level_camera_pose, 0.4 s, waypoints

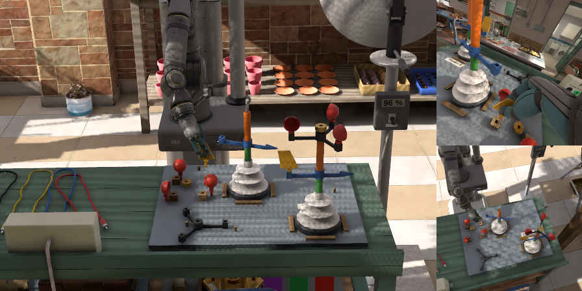R -65 921 1806, 43 90 -3, -5 0 -100, 0, tips 13 30 104, 17 41 105, 4 43 105. Base. Camera 1891, -1 45 89, 100 3 0
R484730701543590497495500400000t500500500i500500500m500500500 B500500500

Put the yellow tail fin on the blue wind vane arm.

R483708701546588488475500403000t501511497i500497498m500497499
